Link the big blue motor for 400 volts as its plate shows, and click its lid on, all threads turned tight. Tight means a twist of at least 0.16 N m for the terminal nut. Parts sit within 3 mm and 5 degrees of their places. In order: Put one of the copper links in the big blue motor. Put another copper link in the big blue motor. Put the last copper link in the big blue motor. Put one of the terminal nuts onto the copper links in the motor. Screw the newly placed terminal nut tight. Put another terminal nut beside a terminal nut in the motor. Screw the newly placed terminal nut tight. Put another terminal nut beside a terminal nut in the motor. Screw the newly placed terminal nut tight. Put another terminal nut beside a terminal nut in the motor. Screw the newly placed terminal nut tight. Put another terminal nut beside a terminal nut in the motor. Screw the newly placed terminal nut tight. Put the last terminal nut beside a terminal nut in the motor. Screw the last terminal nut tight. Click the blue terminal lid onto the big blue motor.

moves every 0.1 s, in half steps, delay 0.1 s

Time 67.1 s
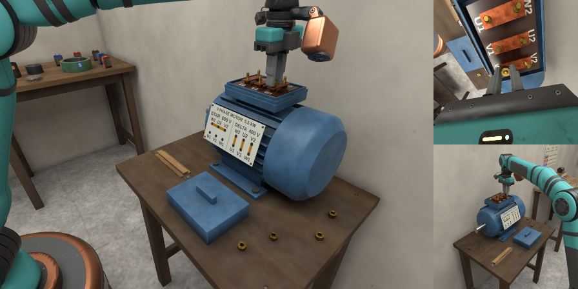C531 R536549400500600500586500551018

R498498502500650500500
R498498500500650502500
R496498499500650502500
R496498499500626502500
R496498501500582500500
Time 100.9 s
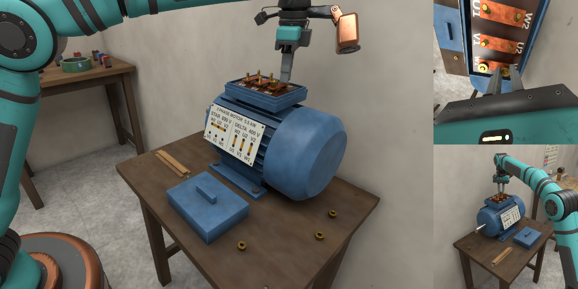C531 R545549407500600500552500586018

R498498502500646500500
R498498502500646500500
R498498502500648500500
R498498502500648500500
R498498502500648500500
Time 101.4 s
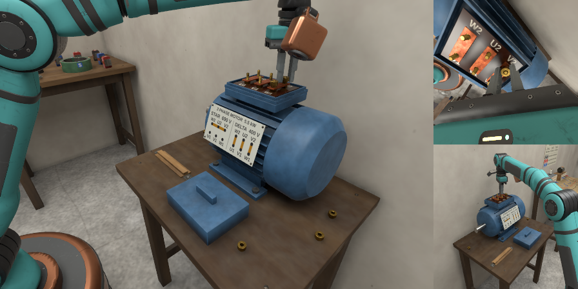C531 R544549407500600500600500501018

R498498502500646500500
R500498502500638500500
R500498502500602500500
hold
hold
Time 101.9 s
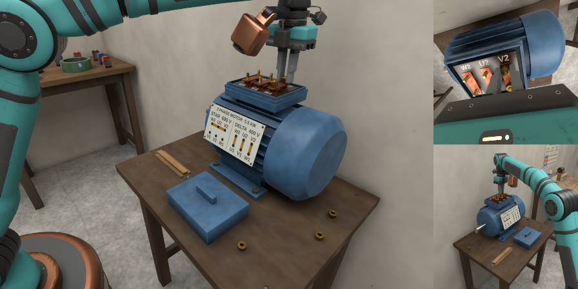C531 R544549407500600500558500419018

hold
hold
hold
R498498500500500500500
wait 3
R498496500500500500500
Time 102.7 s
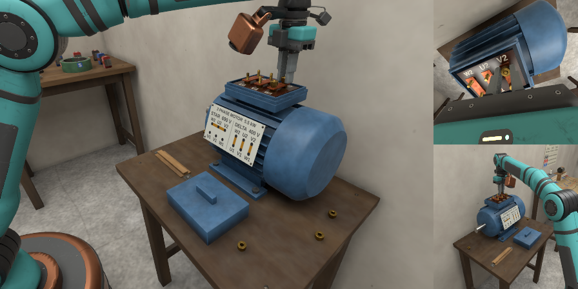C531 R544549407499600500549500413018

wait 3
R498496502500458498510
R500496502500416498500
R500498502500378498500
R498498502500362500500
R498498500500356500500
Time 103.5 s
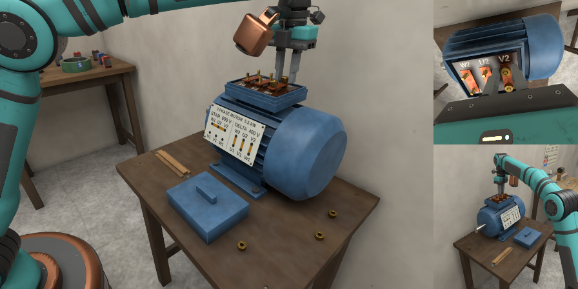C531 R545549407500600500575500434028

R496496499500354500500
R498496500500354500500
R498496502500354500500
R498498502500354498500
R498498502500352498500
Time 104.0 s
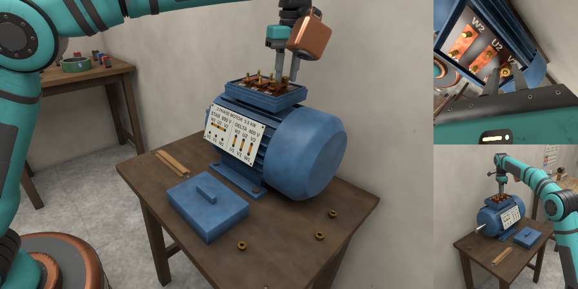C531 R545549407500600500596500528028

R496498499500352498500
R496496499500352498500
R498498500500354498500
R498496502500360498500
R498496502500426500500
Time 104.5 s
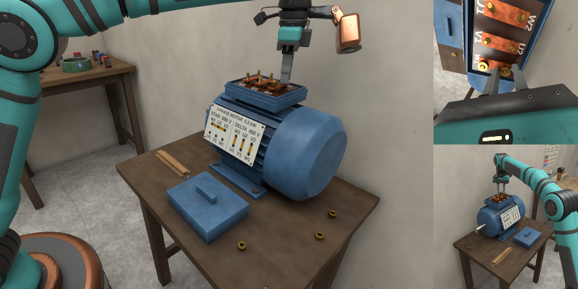C531 R545549407500600500527500596028

R496496501500514500472
R496498499500592500500
R498498500500632500500
R498498502500644500500
R498498502500648500500
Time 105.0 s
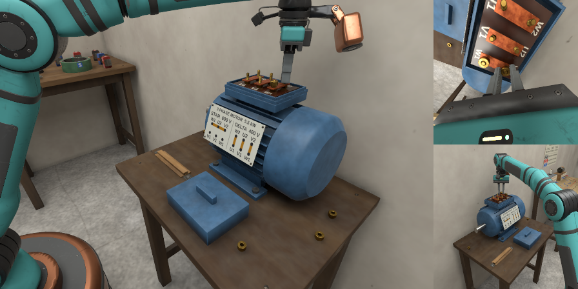C531 R545549407500600500529500596018

R498498502500648500500
R498498502500648500500
R498498502500648500500
R498498502500646500500
R498498502500646500500
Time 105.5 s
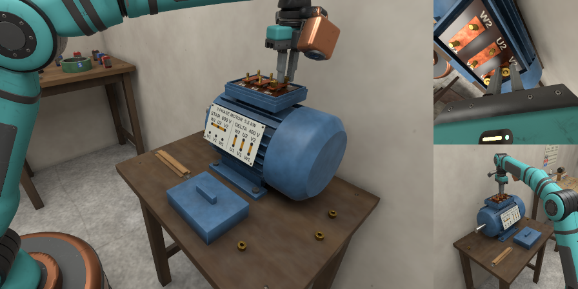C531 R544549407500600500597500525018

R498498502500646500500
R500498502500648500500
R500498502500644500500
R500498502500612500500
hold
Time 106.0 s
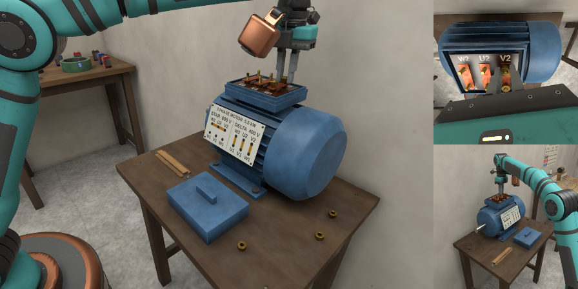C531 R544549407500600500573500431018

hold
hold
R500498502500502498500
hold
hold
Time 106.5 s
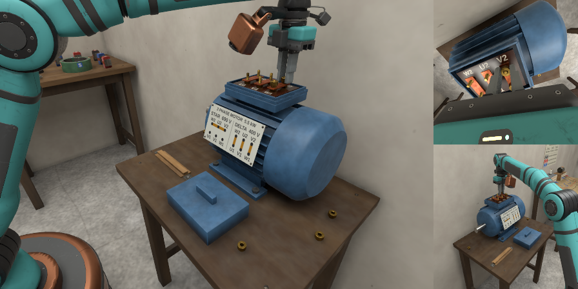C531 R544549407500600500550500413018

hold
R498498500500500500500
hold
hold
hold
R498496500500500500500
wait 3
R498498502500458498510
R500498502500418498500
R500498502500380500500
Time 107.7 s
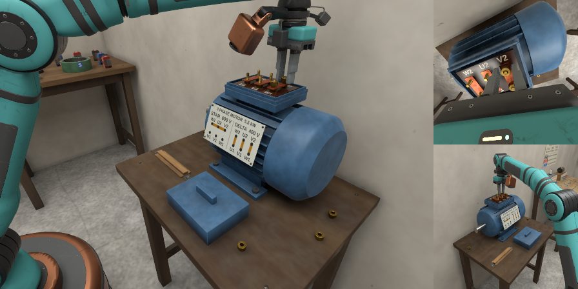C531 R544549407500600500557500418028

R500496502500362500500
R498498502500354500500
R498496500500352500500
R496496499500352500500
R498496500500350500500
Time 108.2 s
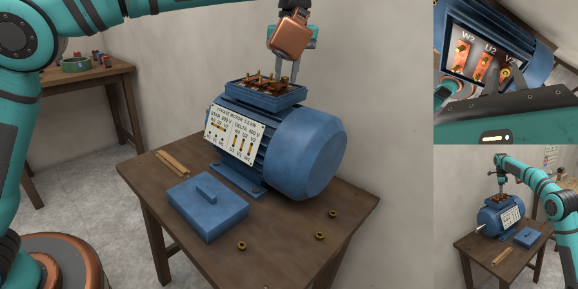C531 R545549407500600500600500498028

R498498502500350500500
R498498502500350498500
R496498501500350498500
R496496499500350498500
R496496499500362498500
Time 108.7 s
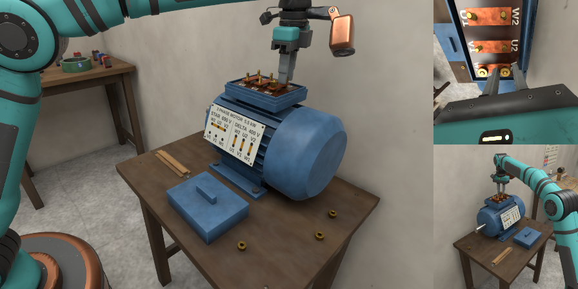C531 R545549407500600500553500585028

R498496500500402500500
R498498502500446500472
hold
hold
hold
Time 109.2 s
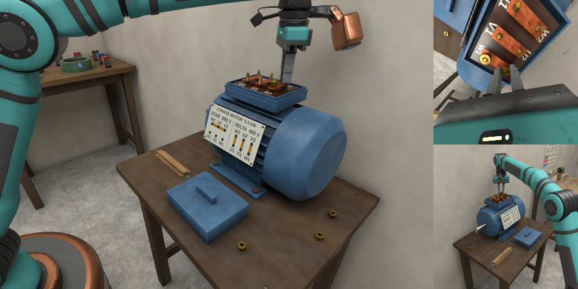C531 R545549407500600500502500600019

R498498502500510498500
R498498502500548498500
R498498502500592500500
R498498502500626500500
R498498502500642500500
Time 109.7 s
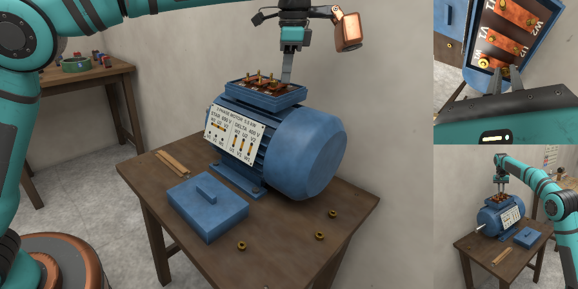C531 R545549407500600500530500596018

R498498502500646500500
R498498502500646500500
R498498502500646500500
R498498502500646500500
R498498502500646500500
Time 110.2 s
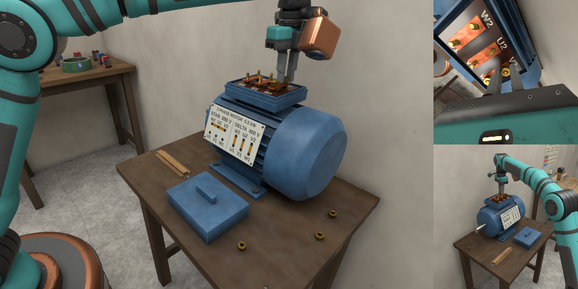C531 R544549407500600500596500527018

R498498502500648500500
R498498500500648500500
R498498500500646500500
R498498500500622500500
R498496502500580500500
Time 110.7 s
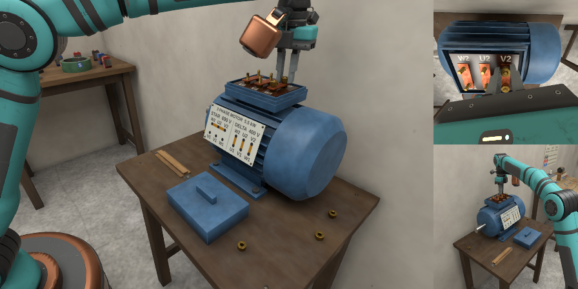C531 R544549407500600500575500434020

hold
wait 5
R496496499
hold
hold
R496496499500500500514
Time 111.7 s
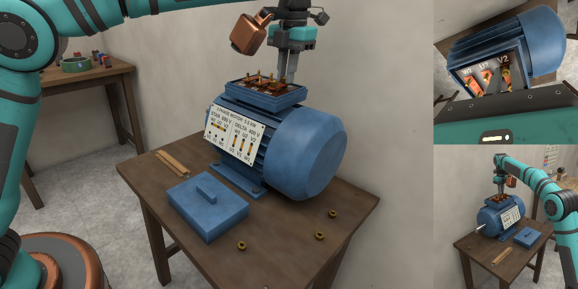C531 R545549408500600500556500417018

hold
hold
hold
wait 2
R496476499500480500500
R493458496500458500500
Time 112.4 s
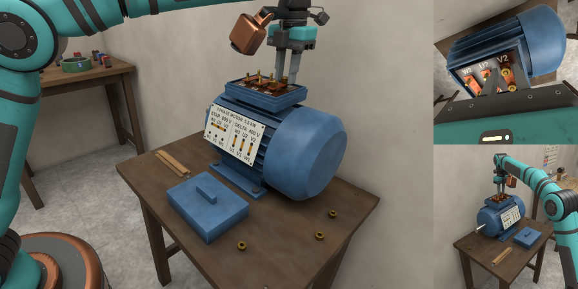C531 R544549407500600500556500417032

R484454490500422498500
R473464482500396498500
R465478474500378500500
R462490471500370500500
R463504471500368500500
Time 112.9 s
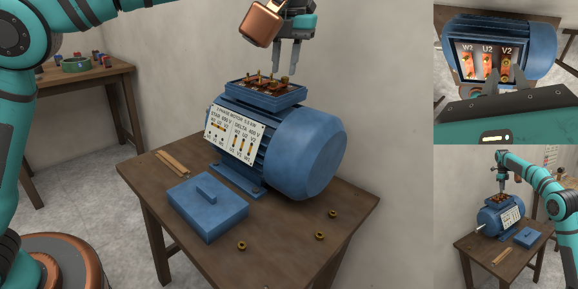C531 R542543405500600500589500455032

R467518474500372500500
R475530482500398498500
R486536491500430498500
R492530498500462498500
R496514499498484500468
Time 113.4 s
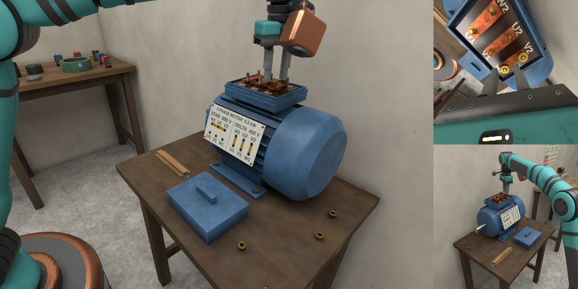C531 R536547400500600501595500531032

hold
hold
R498498502
hold
hold
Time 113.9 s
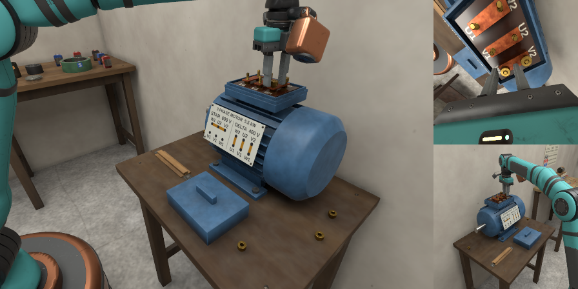C531 R536549400500600500592500538031

hold
hold
R500498502500508498500
R500498502500544498500
R500498502502588498500
R500498502502626500500
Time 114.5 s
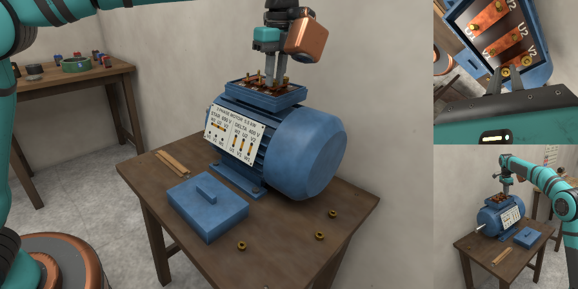C531 R536549400500600500594500533018

R500498502502644500500
R498498500500650500500
R498496500500642500500
R498496500500604500500
hold
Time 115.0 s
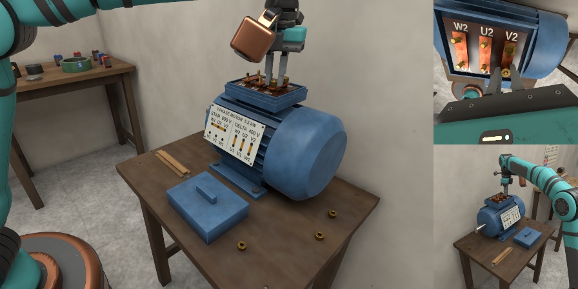C531 R536549400501600500584499446019

R498496500500524500500
hold
hold
hold
R498496502500500500513
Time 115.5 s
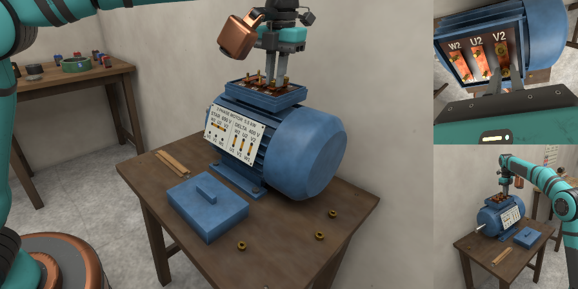C531 R536549400500600500568500426019

hold
hold
hold
R496498499
hold
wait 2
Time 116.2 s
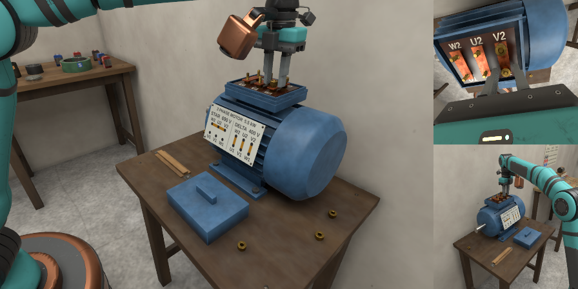C531 R536549400500600500568500426032

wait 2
R498476502
R495458497500498500500
R482454469498486502500
R466472435495470505500
R449506398490446508500
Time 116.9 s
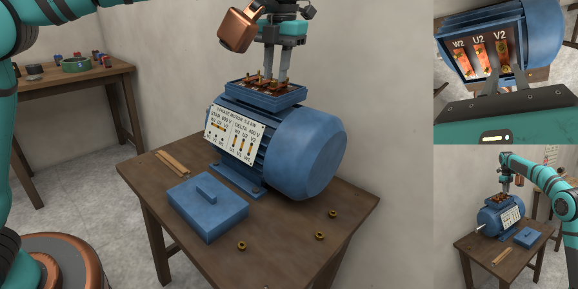C531 R536545400500600500569500427032

R438540377483424511500
R435570370477404511500
R439586373473392510500
R446596383470386506500
R453600393467384501500
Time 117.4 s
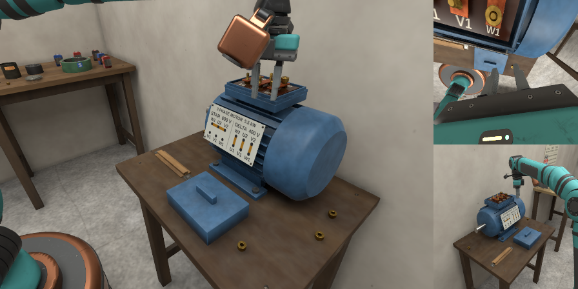C531 R525552377497599488595500470032

R461606403466382494500
R465610410467382491500
R468616415470382487500
R468620417473384482500
R468626417476388478500
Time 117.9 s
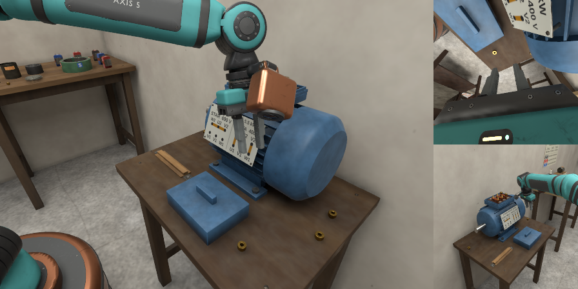C531 R518574357516595472588500548032

R465628418481396475500
R464630424486414478500
R466626433491436484500
R474608451496462489500
R486584472
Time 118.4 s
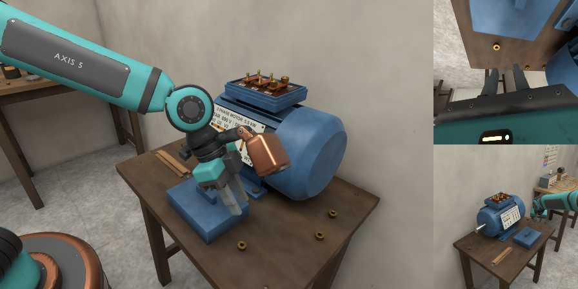C531 R511599342545587481538500592032

R492550488
hold
hold
hold
hold
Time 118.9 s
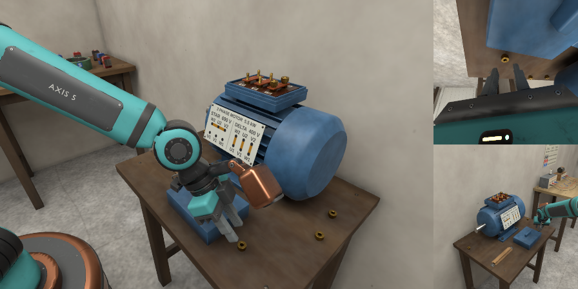C531 R510610338548586485531500595032

hold
hold
R500498502
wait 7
R507512497
R513528497
R518544494
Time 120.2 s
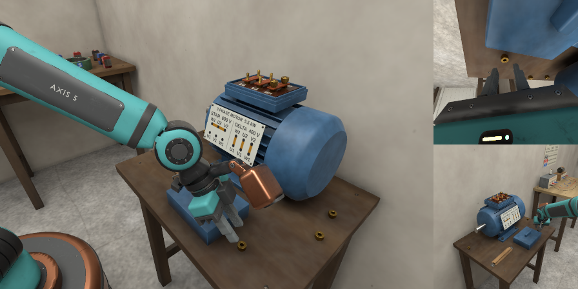C531 R510611338548586485531499595032

R515548495
R511542496
R507536497
R502522498
hold
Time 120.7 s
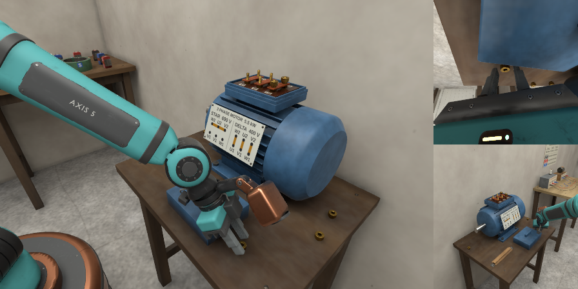C531 R514620337548586485531500595032

hold
hold
R498498502500500500468
hold
hold
hold
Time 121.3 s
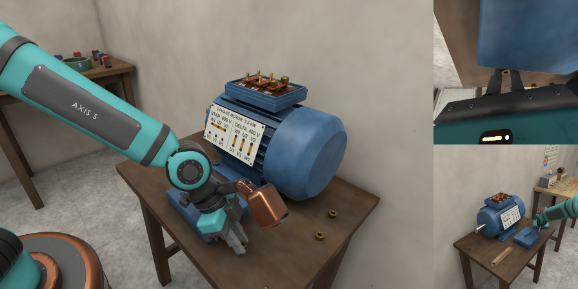C531 R514621337548586485531499595019

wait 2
R498476500
R499452504
R504416519498496500500
R508390537498490500500
R511370558498480500500
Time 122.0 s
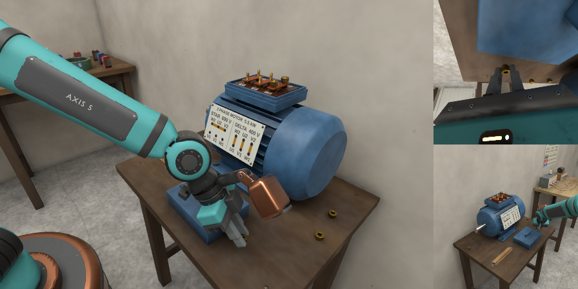C531 R514614338548586485530500595018

R513362571500472500500
R515358579502462500500
R516358582502456500500
R518358582502452498500
R518356584500450498500
